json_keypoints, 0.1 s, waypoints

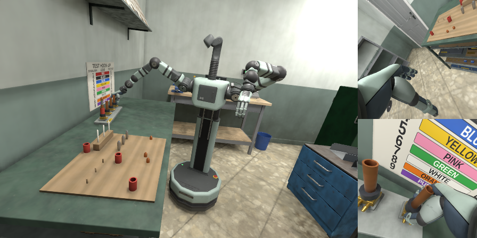R 346 -730 64, 32 7 -94, 23 -97 1, 39, tips 13 13 104, 20 65 105, 5 66 105, -9 35 49. L 504 266 242, 0 0 -100, -100 0 0, 81, tips 13 10 103, 18 -89 104, 3 -89 105, -11 -90 102. Base. Camera 1351 286 455, -87 -35 -34, -41 91 11
{"right": {"points": [308.0, -738.8, 177.6, 339.6, -701.2, 64.1, 353.4, -759.0, 64.4], "thumb": [13.2, 13.2, 104.3], "index": [20.0, 64.8, 105.3], "middle": [4.8, 65.5, 105.4], "ring": [-8.6, 34.9, 49.0]}, "left": {"points": [504.5, 266.0, 362.3, 454.0, 266.0, 242.4, 554.6, 266.0, 242.2], "thumb": [12.6, 10.3, 103.3], "index": [17.7, -89.0, 104.3], "middle": [3.4, -89.5, 105.3], "ring": [-10.6, -90.1, 102.1]}, "base": [0.0, 0.0, 0.000]}

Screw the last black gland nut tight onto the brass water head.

{"right": {"points": [323.0, -761.9, 176.3, 324.0, -713.7, 62.6, 371.0, -749.4, 63.2], "thumb": [12.2, 13.2, 104.3], "index": [20.2, 64.5, 105.3], "middle": [4.8, 65.6, 105.4], "ring": [-8.6, 34.2, 55.1]}, "left": {"points": [504.2, 265.4, 362.6, 453.8, 265.3, 242.7, 554.4, 265.4, 242.6]}, "base": [0.0, -0.1, 0.000]}
